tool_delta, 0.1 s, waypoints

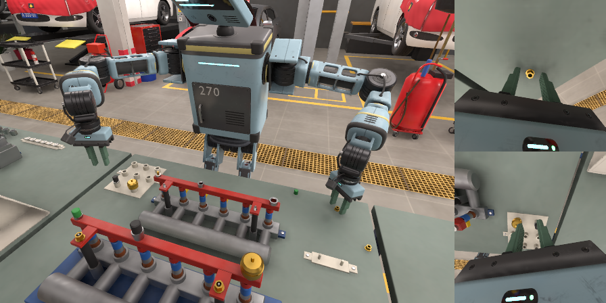R -429 459 658, -1 100 -1, -100 -1 -2, 28. L 396 617 608, -1 100 0, -29 0 96, 41. Base. Camera 1486, 0 54 84, 100 0 0

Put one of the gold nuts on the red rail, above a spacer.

R500499500500500500500 L500500504500500500460 B500500500
